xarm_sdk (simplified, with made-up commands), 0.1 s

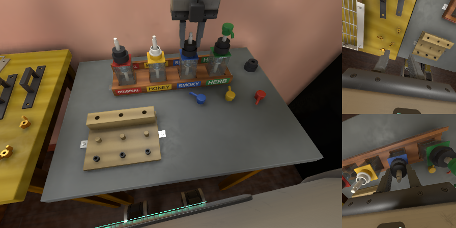R 519 -154 949, 0 0 -100, -12 -99 0, 35. L 350 300 1072, 0 0 -100, 3 -100 0, 45. Base. Head -11 56. Camera 109 -14 1211, 55 -11 -83, -20 -98 0
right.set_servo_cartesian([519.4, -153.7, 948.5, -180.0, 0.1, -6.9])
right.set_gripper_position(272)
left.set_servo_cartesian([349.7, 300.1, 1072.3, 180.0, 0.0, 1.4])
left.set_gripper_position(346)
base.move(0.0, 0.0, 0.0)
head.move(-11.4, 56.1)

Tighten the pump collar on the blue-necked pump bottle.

right.set_servo_cartesian([519.3, -153.5, 947.8, -180.0, 0.1, -34.9])
right.set_gripper_position(227)
left.set_servo_cartesian([349.8, 300.2, 1071.8, 180.0, 0.1, 1.5])
base.move(0.1, 0.0, 0.0)
